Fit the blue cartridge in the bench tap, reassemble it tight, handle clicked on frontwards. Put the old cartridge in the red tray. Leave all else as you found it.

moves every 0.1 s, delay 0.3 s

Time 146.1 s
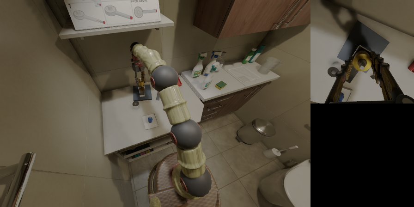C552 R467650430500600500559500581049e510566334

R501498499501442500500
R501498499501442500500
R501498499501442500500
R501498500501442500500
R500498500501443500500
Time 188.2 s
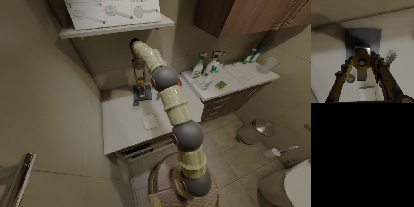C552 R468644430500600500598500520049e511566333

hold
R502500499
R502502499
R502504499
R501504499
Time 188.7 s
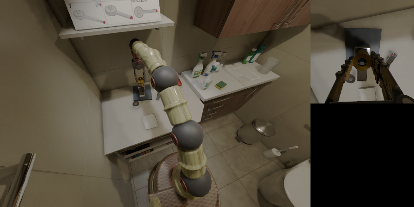C552 R468645430500600500598500520049e511566333

R501504498
R501503498
R501503498
R501503499500504500500
R501501500500522500500
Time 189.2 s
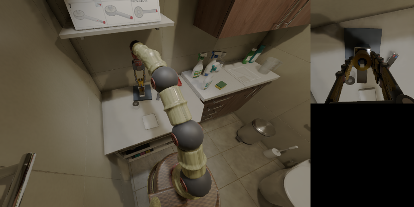C552 R468648430500600500598500520049e510567333

R501499500500541500500
R501499500500551501500
R501499500500554501500
R501499499500554501500
R501499499500554501500
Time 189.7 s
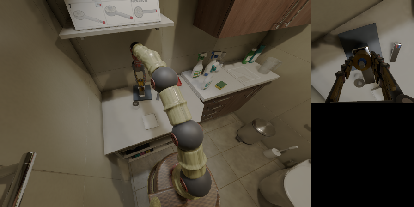C552 R468649430500600500596500472049e510567334

R501499499500554501500
R501499499500554501500
R501499500500554501500
R501499500500554501500
R501499500500554501500
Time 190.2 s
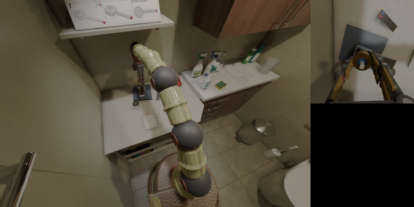C552 R468649430500600500530500405049e510567334

R501499499500554501500
R501499499500553501500
R501499499500553501500
R501499499500554501500
R501499499500554501500
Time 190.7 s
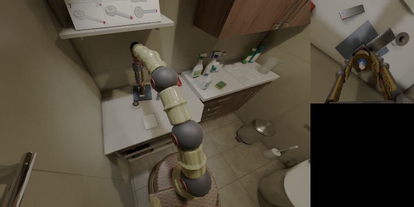C552 R468649430500600500438500422049e510567334

R501499499500554501500
R501499499500554501500
R501499499500554501500
R501499499500553501500
R501499499500553501500
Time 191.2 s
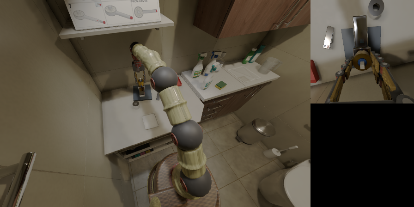C552 R468649430500600500400500508049e510567334

R501499499500554501500
R501499499500554501500
R501499499500554501500
R501499499500554501500
R501499499500554501500
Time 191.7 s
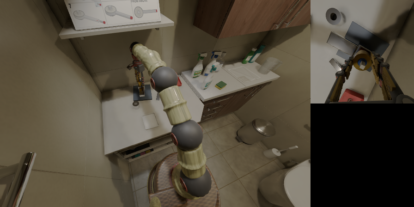C552 R468649430500600500451500587049e510567334

R501499499500553500500
R501499499500553500500
R501499499500554500500
R501499499500551500510
R501499499500533500500
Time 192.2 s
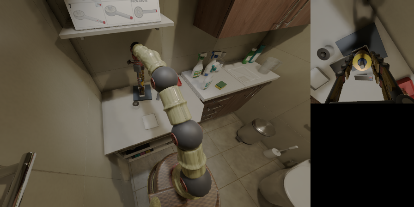C552 R468649430500600500545500589049e510567334

R501499499500513500500
hold
hold
hold
hold
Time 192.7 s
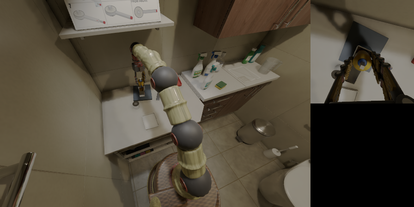C552 R468650430500600500582500557059e510567334

hold
hold
R501498499500479500500
R501498499501457500500
R501498499501447500500
R501498499500446500500
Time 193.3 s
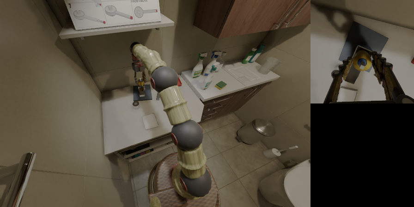C552 R468650430500600500580500560059e510567334

R501498499500446500500
R502498499500446500500
R502498499500446500500
R502497499500446500500
R501498499500447500500
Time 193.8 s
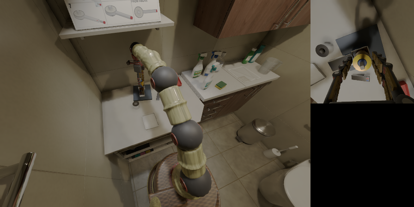C552 R467650430500600500497500600059e510567334

R501498499500447500500
R501498499500446500500
R502498499501446500500
R502498499501447500500
R502498498500447500500
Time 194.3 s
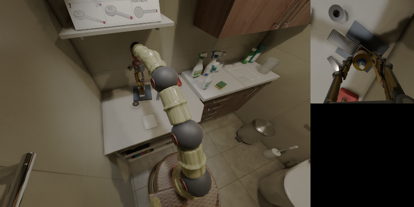C552 R467649430500600500416500554059e510567334

R501498499500446500500
R501498499500446500500e497511506
R501498499500446500500
R501498499501446500500
R501498499501447500500
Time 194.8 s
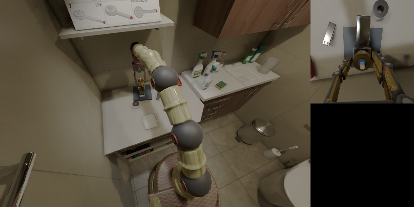C552 R468649430500600500409500460059e511567334

R502498498500447500500
R501499499500446500500
R501498500501446500500
R501499499501446500500
R502498498500447500500
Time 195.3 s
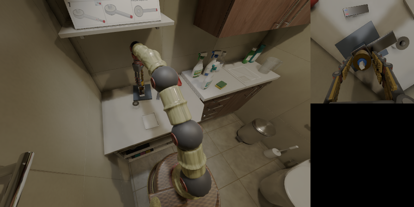C552 R468648430500600500482500402059e511566334

R502498499500447500500
R501498499501446500500
R501498499501446500500
R501498498500446500500
R501498499500447500500
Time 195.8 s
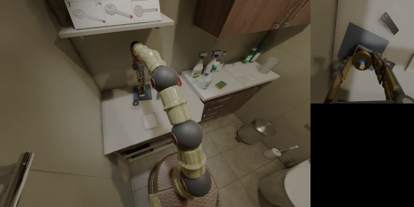C552 R468648430500600500572500430059e510566334

R501498499500450500484
R502498499501467500500
R502498499501486500500
hold
hold
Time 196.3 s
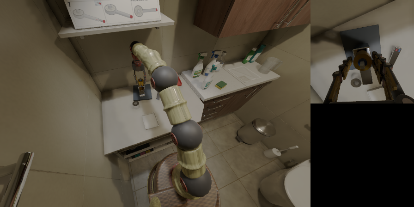C552 R467648430500600500599500516059e510566334

R501498499500502500500
R501498499500506500500
R501498499500524501500
R501498499500545501493
R501498499499556500504
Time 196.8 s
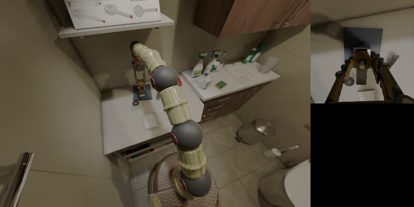C552 R468648430500600500598500520049e510566334

R501498499499557501500
R501498499500557501500
R500498499500557500500
R500498499500558500500
R500498499500558501500
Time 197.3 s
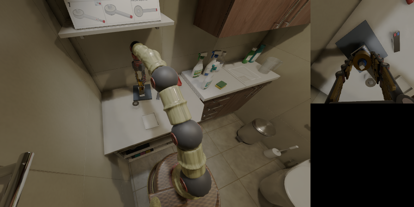C552 R468648430500600500580500440049e510566334

R500498499500558501500
R500498499500557501500
R500498500500557501500
R500498500500558501500
R500498500500558501500
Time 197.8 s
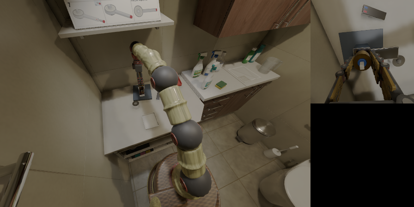C552 R468648430500600500488500401049e510566334

R500498500500557501500
R500498500500557501500
R500498500501558501500
R501498500501558501500
R501498500501558501500
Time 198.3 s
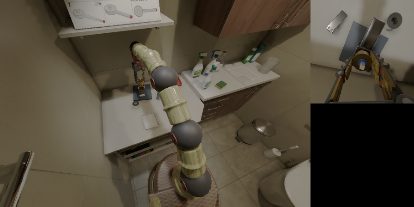C552 R468648430500600500408500460049e510567334

R501498500500558501500
R501498500500557501500
R501498500501557501500
R501498500501558500500
R501498500501558500500
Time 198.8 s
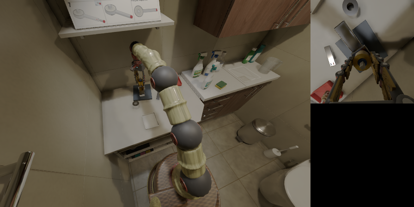C552 R468648430500600499420500560049e510567334

R501498500500557501500
R502498500500557501500
R502498499500558500500
R501498499500558500500
R501498499500554500510
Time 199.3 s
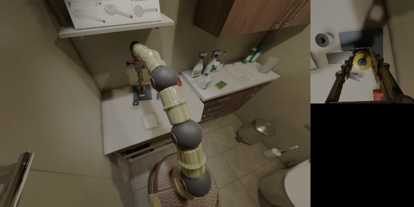C552 R467649430500600500512500599049e510566334

R501498499500535500500
R501498499500514500500
hold
hold
hold
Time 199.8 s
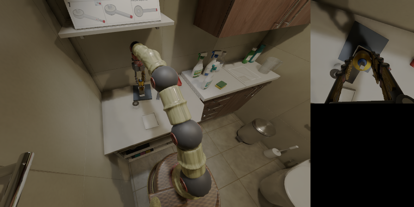C552 R467649430500600500582500558052e510566334

hold
hold
R502499499500479500500
R502499499500457500500
R501498499501447500500
R501497499501446500500
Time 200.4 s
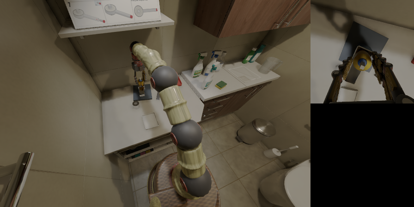C552 R468649430500600500575500566059e510566334

R501498498500446500500
R502499498500446500500
R502499499500446500500
R502498499500446500500
R501498499500447500500
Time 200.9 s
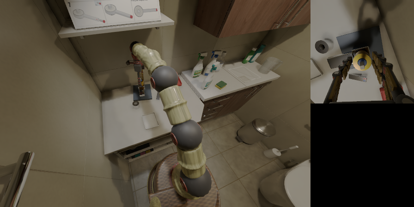C552 R467649430500600500488500599059e510566334

R501498499500447500500
R501498499500446500500
R502498499501446500500
R502498499501447500500
R502498498500447500500
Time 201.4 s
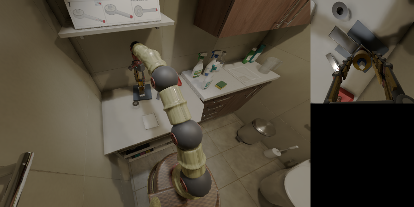C552 R467649430500600500411500545059e510566334

R501499498500446500500
R501499499500446500500
R501498499501446500500
R501498499501446500500
R501497499500446500500
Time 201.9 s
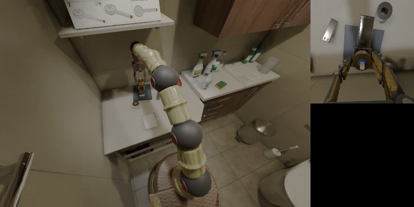C552 R468649430499600500413499451059e511566334

R502498499500447499500
R502499499501447500500
R501498499501446500500
R501497499500446500500
R501498499500447500500
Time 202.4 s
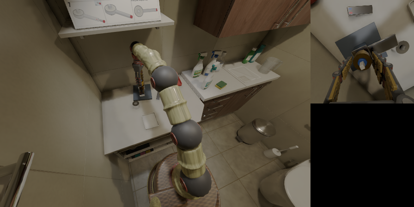C552 R468649430500600500492500400059e511566333

R501499499500447500500
R501498499501446500500
R501498499501446500500
R502498499500446500500
R502498498500446500500
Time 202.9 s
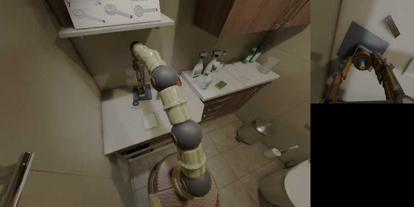C552 R467649430500600500578500438059e510566334

R501498499500450500484
R501498499501467500500
R501499499500486500500
hold
R502498499500501501500
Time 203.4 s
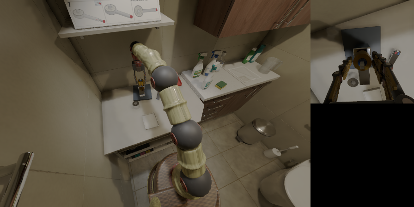C552 R467649430500600500598500519059e510566334

hold
R501498499500505500500
R501498499500524500500
R501498499500545500493
R501498499500556500504
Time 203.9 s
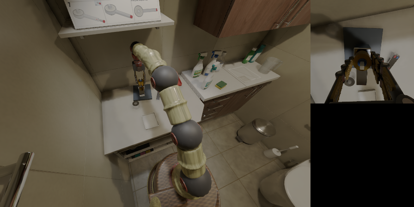C552 R468649430500600500598500519049e510566334

R501498499500558500500
R501498499500558500500
R501498499500557501500
R500498499500557501500
R500498499500558501500
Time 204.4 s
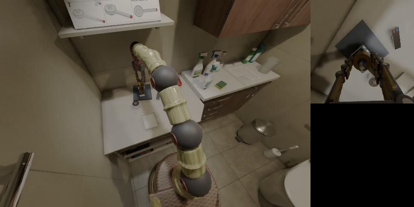C552 R468649430500600500573500432049e510566334

R500498499500558501500
R500498499500557501500
R500498499500557501500
R500498500500558501500
R500498500500558501500
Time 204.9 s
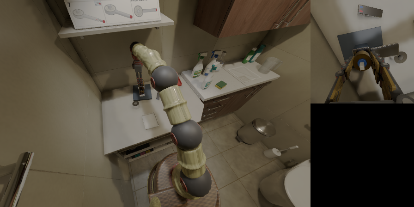C552 R468649430500600500478500403049e510566334

R500498500500557501500
R500498500500557501500
R500498500500558501500
R501498500500558501500
R501498500501558501500
